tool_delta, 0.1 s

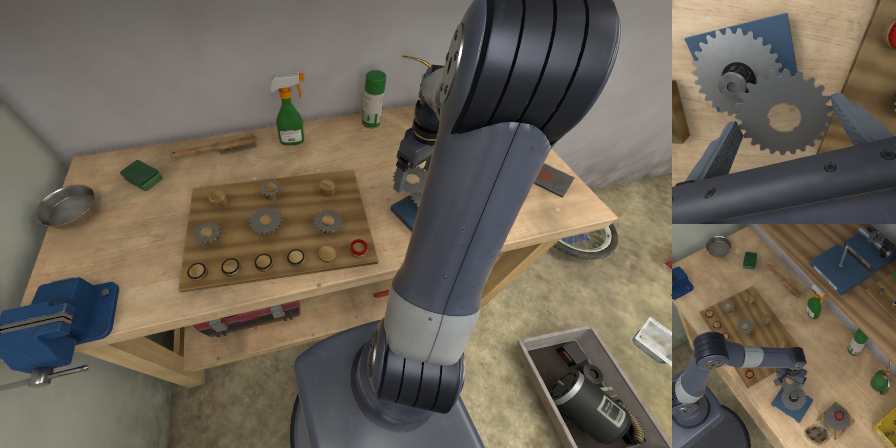R 186 528 507, -2 100 0, -79 -1 -62, 95. Camera 668, 0 82 57, 100 0 0

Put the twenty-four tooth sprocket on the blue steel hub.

R532464500501500501490
